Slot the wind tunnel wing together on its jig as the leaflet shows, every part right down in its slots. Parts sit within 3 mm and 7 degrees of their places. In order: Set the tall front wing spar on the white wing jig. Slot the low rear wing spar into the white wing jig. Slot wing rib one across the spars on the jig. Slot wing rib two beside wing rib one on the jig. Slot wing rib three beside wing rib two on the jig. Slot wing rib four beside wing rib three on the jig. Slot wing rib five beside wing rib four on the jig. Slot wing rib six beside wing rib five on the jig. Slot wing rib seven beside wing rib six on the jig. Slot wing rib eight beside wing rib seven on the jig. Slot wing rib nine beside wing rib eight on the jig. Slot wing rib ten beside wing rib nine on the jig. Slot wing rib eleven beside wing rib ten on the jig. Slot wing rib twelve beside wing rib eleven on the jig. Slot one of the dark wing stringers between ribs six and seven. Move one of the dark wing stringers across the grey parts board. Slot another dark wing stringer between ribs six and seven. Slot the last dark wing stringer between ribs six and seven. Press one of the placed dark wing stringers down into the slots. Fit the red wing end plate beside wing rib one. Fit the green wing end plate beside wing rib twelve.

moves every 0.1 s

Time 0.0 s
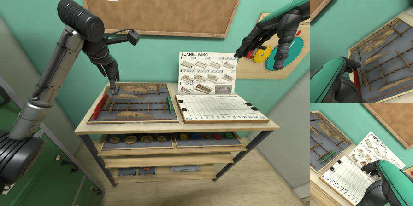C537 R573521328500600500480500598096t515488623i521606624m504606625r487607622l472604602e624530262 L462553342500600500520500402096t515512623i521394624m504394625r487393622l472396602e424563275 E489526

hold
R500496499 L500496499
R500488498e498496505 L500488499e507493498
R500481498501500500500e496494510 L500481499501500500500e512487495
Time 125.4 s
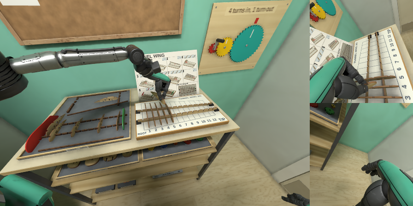C539 R621647255500600500525500597096t515488623i521606624m504606625r487607622l472604602e617539171 L508576347500600490415495447000t515462626i517448626m506455565r490458557l479459552e414522299 E515530

L545503484500519498500
L536516487500516498500e527509513
L526529491500511498500e520513510
L513532496e510513506
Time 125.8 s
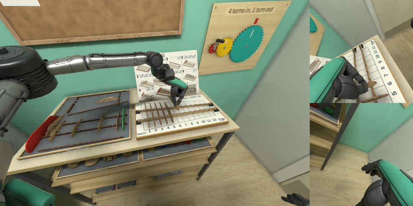C539 R621647255500600500525500597096t515488623i521606624m504606625r487607622l472604602e617539171 L524582342500599490405497468000t515462626i517448626m506455565r490458557l479459552e425526305 E515530

L504526499500502499500e503511503
L499514500
hold
hold
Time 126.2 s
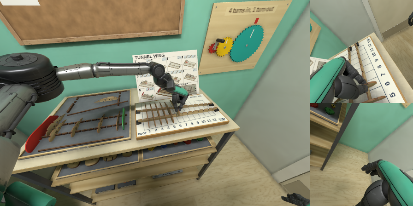C539 R621647255500600500525500597096t515488623i521606624m504606625r487607622l472604602e617539171 L525589341501599490405497469000t515462626i517448626m506455565r490458557l479459552e426529306 E515530

hold
L500500500
L500502500501499500500
L499503500
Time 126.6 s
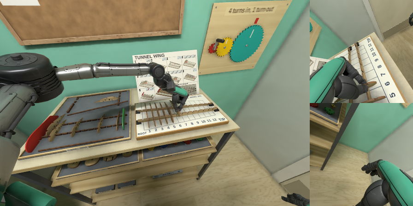C539 R621647255500600500525500597096t515488623i521606624m504606625r487607622l472604602e617539171 L525590341501600490405498469000t515462626i517448626m506455565r490458557l479459552e426529306 E515530

L499503500501499500500
L500504500
L500505500
L500505499501500501500
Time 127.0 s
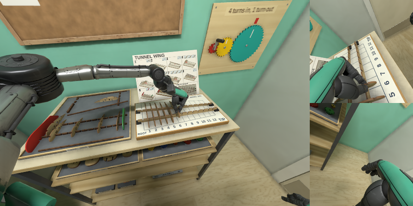C539 R621647255500600500525500597096t515488623i521606624m504606625r487607622l472604602e617539171 L525592341501600491405498468000t515462626i517448626m506455565r490458557l479459552e426529306 E515530

L500505499503500501500
L500505498505500501500
L500506498505500501500
L500506497505500501500
